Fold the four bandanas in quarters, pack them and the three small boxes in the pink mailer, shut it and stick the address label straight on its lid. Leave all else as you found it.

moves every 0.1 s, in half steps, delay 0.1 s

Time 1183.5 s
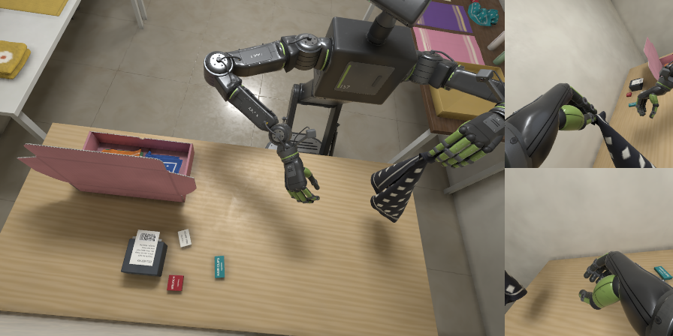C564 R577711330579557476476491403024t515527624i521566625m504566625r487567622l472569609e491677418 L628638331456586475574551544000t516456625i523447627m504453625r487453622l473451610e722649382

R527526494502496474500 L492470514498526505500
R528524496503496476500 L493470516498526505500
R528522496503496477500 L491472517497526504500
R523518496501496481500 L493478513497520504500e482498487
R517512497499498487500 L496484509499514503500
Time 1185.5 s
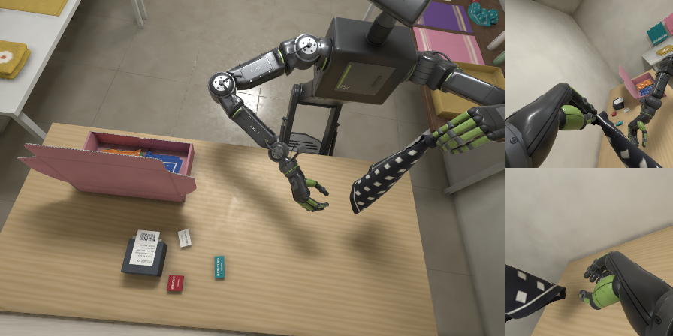C564 R586718328592533481480500402024t515527624i521566625m504566625r487567622l472569609e494692415 L624629335447584487581555520000t516456625i523447626m504452625r487453622l473451610e716650377

hold
hold
hold
R505490504500494500500
R506480506500488500500
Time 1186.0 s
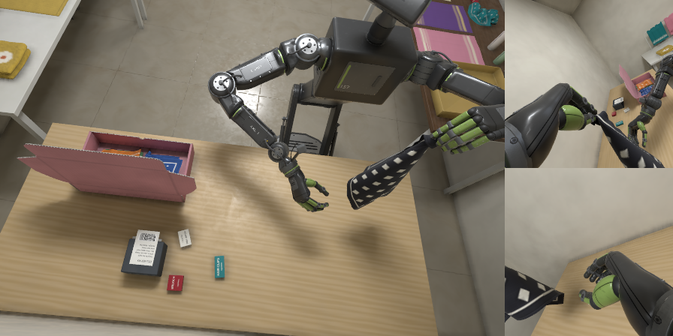C564 R586718328592533481480500402024t515527624i521566625m504566625r487567622l472569609e494692415 L624629335447584487581555520000t516456625i523447626m504452625r487453622l473451610e716650377

R506468506498484501500
R507462508500480500500
R508460510500478500500
R508458510498478501500
R508460510500480500500
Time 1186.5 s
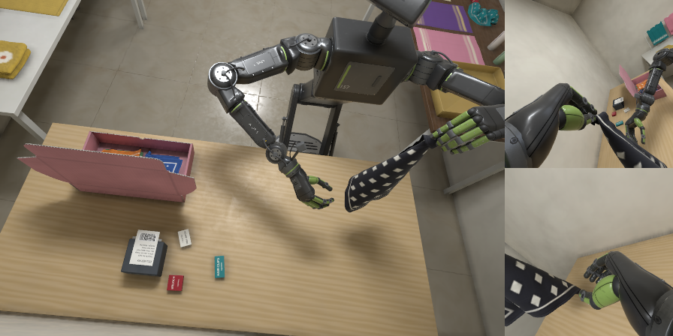C564 R588711330594533496496500400024t515527624i521566625m504566625r487567622l472569609e495675411 L624629335447584487581555520000t516456625i523447626m504452625r487453622l473451610e716650377

R508462510501480502500
R506470506501484502500
R506478506500488500500
hold
hold
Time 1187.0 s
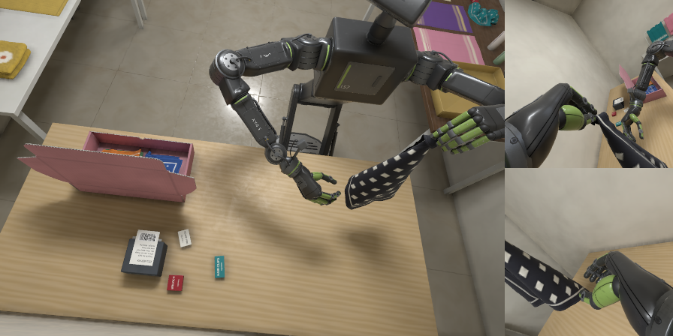C564 R589702332594533512512500401024t515527624i521566625m504566625r487567622l472569609e498661407 L624629335447584487581555520000t516456625i523447626m504452625r487453622l473451610e716650377

R501498502
hold
hold
hold
hold
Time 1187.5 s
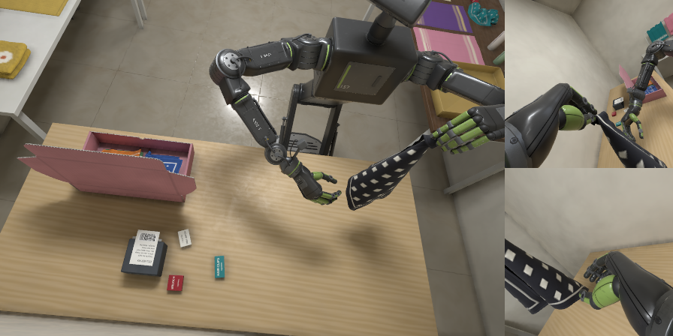C564 R589702332594533512513500401024t515527624i521566625m504566625r487567622l472569609e498660407 L624629335447584487581555520000t516456625i523447626m504452625r487453622l473451610e716650377

hold
R502498503
hold
hold
hold
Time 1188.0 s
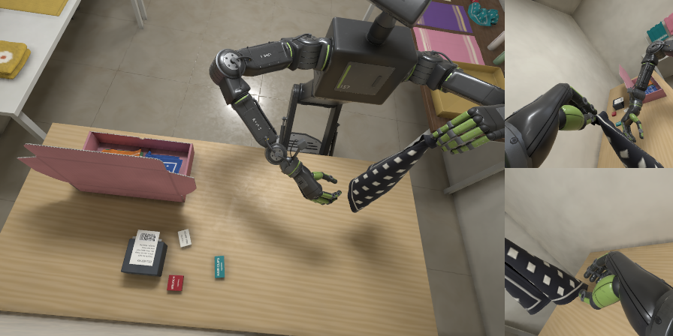C564 R589702332594533512513500401024t515527624i521566625m504566625r487567622l472569609e498660407 L624629335447584487581555520000t516456625i523447626m504452625r487453622l473451610e716650377

hold
hold
hold
hold
hold
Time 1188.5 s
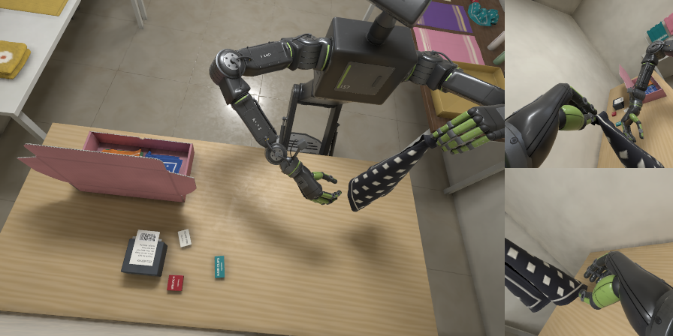C564 R589702332594533512513500401024t515527624i521566625m504566625r487567622l472569609e498660407 L624629335447584487581555520000t516456625i523447626m504452625r487453622l473451610e716650377

hold
hold
hold
hold
hold
